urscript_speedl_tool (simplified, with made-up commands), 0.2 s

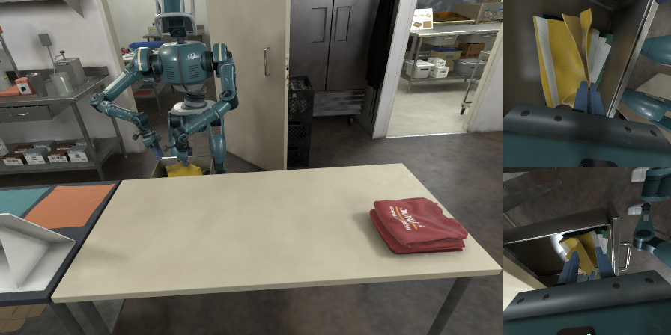R -520 720 1297, 28 95 -11, -2 12 99, 31. L -387 763 1280, -11 95 31, 0 -31 95, 3. Base. Camera 1524, -3 53 85, 100 5 0

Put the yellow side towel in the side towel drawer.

right: speedl(in_tool([0.000, 0.000, 0.000, 0.00, 0.00, 0.00]), a=5)
right: rq_move(183)
left: speedl(in_tool([0.006, -0.016, -0.074, 0.42, -0.08, 0.01]), a=5)
left: rq_move(245)
set_base([0.000, 0.000, 0.00])
